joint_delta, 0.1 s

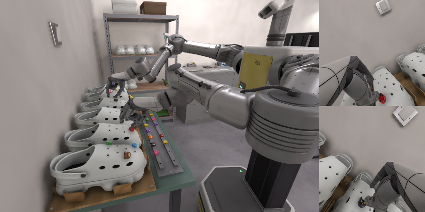R joints 95 48 -105 95 30 -48 93, 821 -110 151, 37 -6 -92, 92 18 36, 14, tips 15 30 135, 16 72 135, 7 47 80, -11 43 71. L joints 67 62 -60 120 -160 79 -87, 689 195 139, 54 -4 -84, -82 -24 -51, 17, tips 15 -28 134, 17 -74 135, 7 -47 80, -11 -44 71. Torso joints 613. Camera 586 733 430, -3 -92 -39, -100 3 -1

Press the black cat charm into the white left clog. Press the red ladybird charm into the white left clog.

R499498501499499499501499t500500499i500499500m500500500r500500499 L500500500500500500500499t500500500i500500500m500499500r500500500
